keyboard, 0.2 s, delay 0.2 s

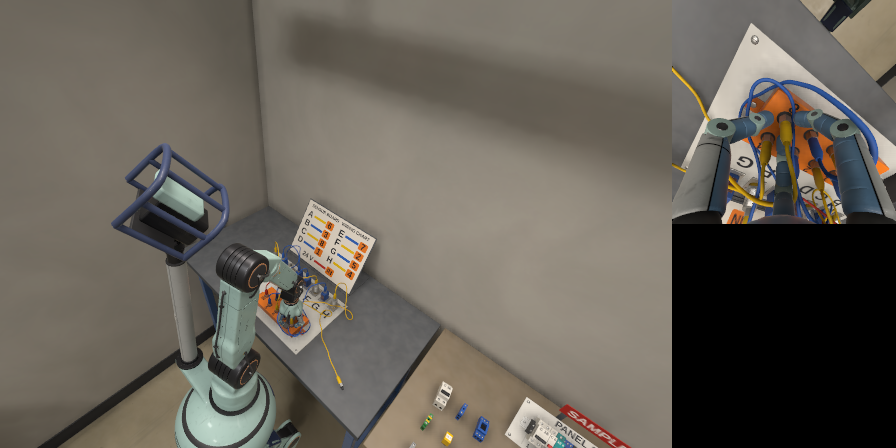R -99 1135 721, 0 100 0, -82 0 58, 26, tips 0 -22 147, 18 11 146, -18 10 146. Base. Camera 1191, 5 64 77, 100 -7 0

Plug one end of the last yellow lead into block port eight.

> r12 z6
